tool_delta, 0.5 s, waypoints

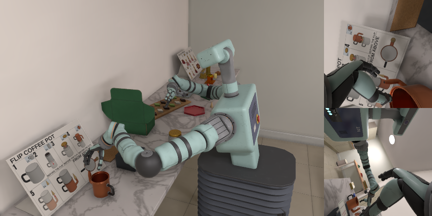R 8 568 1351, -43 65 -63, 8 -67 -74, 81, tips 12 -14 102, 17 91 104, 3 93 104. L -330 716 1017, -24 89 -38, 84 0 -54, 57, tips 13 -4 105, 18 -74 105, 4 -74 106. Base. Camera 832, -1 40 92, 100 3 0

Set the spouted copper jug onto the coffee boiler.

R500500500t500501500i500501499m500500500 L513499554500500500499t500500500i500500500m500500500 B500500500
